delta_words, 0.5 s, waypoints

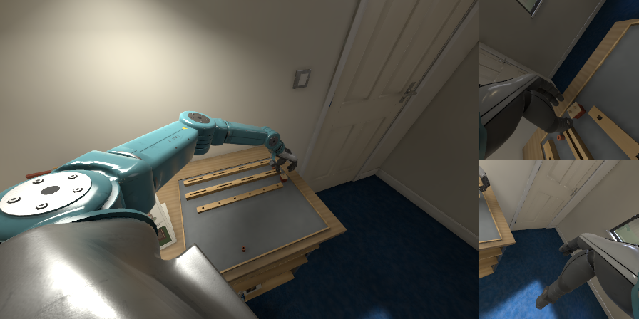R 406 309 59, 0 100 0, 68 0 73, 96, tips 15 -12 123, 21 106 124, 4 106 125. L 205 534 537, -3 99 13, -98 0 -19, 40, tips 15 -19 125, 22 -74 126, 4 -74 126. Base. Head 43 41. Camera 617, 0 66 75, 100 0 0

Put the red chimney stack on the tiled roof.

R right 0 L right 10 down 16 near 1 tipaway 1 cw 1 open 1t500500500m500500500 B500500500 E499500
